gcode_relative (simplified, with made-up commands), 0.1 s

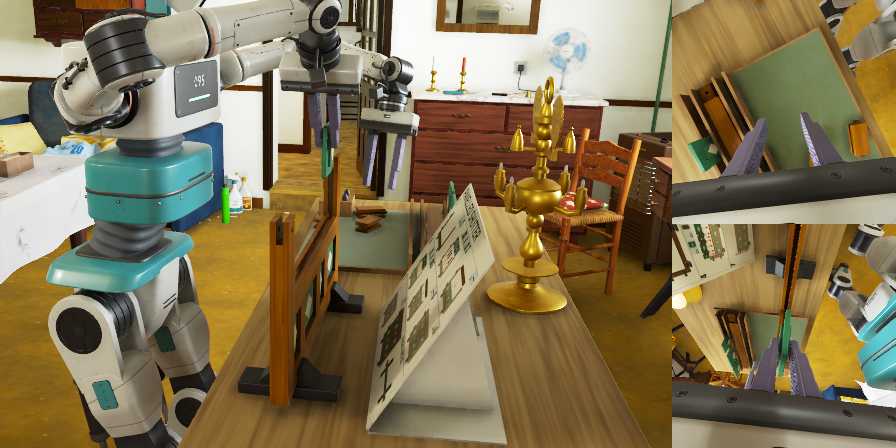R 433 -101 328, -5 53 -85, -100 -7 1, 16. L 468 283 164, -8 -26 -96, -98 21 2, 52. Base. Camera 725 -1309 546, -21 93 -29, 97 23 3

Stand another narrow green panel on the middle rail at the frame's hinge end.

T1 G91 G1 X0.2 Y2.4 Z-18.4 A0.0 B-0.3 C0.3 S0.1
T2 G91 G1 X-6.7 Y20.3 Z-9.3 A-0.3 B-0.1 C-1.0 S51.6
